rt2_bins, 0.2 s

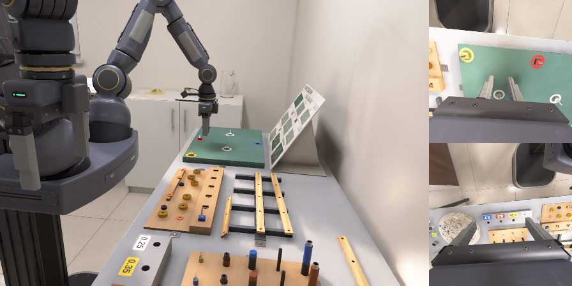R 268 -420 255, 0 0 -100, 0 100 0, 110. L 359 360 90, 0 0 -100, -2 100 0, 31. Base. Camera 538 -801 430, -12 94 -31, 99 13 4

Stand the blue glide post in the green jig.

0 128 128 128 128 128 128 0 134 90 128 128 128 128 183 128 128 128
